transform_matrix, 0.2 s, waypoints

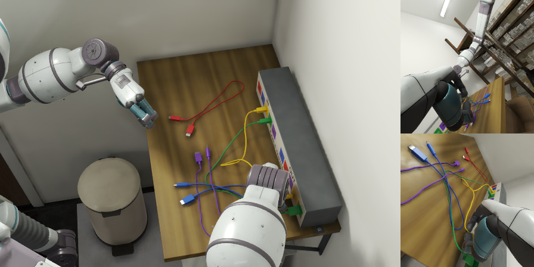R 733 -62 37, 44 -18 -88, 1 98 -19, 0, tips 24 46 133, 28 68 136, 9 54 93. L 420 185 115, 43 -50 -76, -26 73 -63, 6, tips 24 -39 133, 26 -77 135, 9 -55 93. Base. Camera 418 -640 1205, 10 58 -81, 98 -18 -1
right matrix: -0.899 0.009 0.439 0.733 -0.076 0.981 -0.176 -0.062 -0.432 -0.191 -0.881 0.037; gripper: 0.000; thumb: 0.024 0.046 0.133; index: 0.028 0.068 0.136; middle: 0.009 0.054 0.093
left matrix: -0.864 -0.264 0.428 0.420 -0.469 0.731 -0.496 0.185 -0.182 -0.629 -0.756 0.115; gripper: 0.006; thumb: 0.024 -0.039 0.133; index: 0.026 -0.077 0.135; middle: 0.009 -0.055 0.093
base: 0.000 0.000 0.000

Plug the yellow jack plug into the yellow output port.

right matrix: -0.899 0.008 0.439 0.735 -0.077 0.981 -0.176 -0.065 -0.432 -0.192 -0.881 0.041; thumb: 0.027 0.066 0.122; index: 0.031 0.049 0.124; middle: 0.009 0.054 0.089
left matrix: -0.864 -0.264 0.428 0.421 -0.469 0.731 -0.496 0.185 -0.181 -0.629 -0.756 0.115; thumb: 0.024 -0.040 0.133; index: 0.027 -0.077 0.136
